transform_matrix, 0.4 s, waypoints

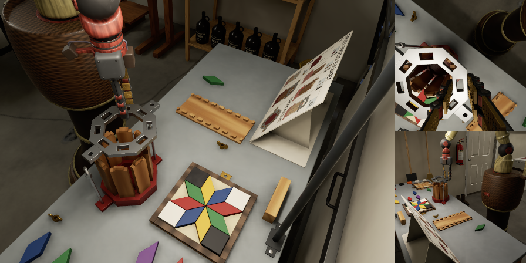R 492 -216 232, -1 2 -100, -64 76 2, 31. Base. Camera 908 -548 719, -33 57 -75, 84 53 3
matrix: -0.765 -0.644 -0.007 0.492 -0.644 0.765 0.018 -0.216 -0.006 0.019 -1.000 0.232; gripper: 0.031
base: 0.000 0.000 0.000

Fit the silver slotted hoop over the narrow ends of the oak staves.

matrix: -0.797 -0.604 0.001 0.493 -0.604 0.797 0.005 -0.239 -0.004 0.003 -1.000 0.232; gripper: 0.021
